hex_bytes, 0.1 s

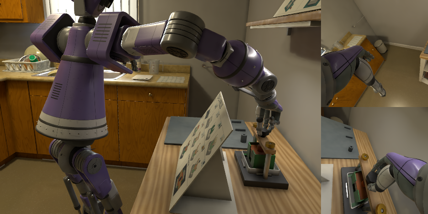R 368 331 833, 0 100 1, 74 0 68, 38, tips 15 20 125, 24 73 125, 6 74 125, -10 40 66. L -183 234 1522, 0 100 0, -62 0 -79, 96, tips 15 12 123, 21 -106 124, 4 -106 125, -13 -107 122. Base. Camera 1356, 0 29 96, 100 -2 0

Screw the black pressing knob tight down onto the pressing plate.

8018068098078015F69A2800800800800800800800800800800800800800800800800800800000800800800800800800800800800800800800800800800
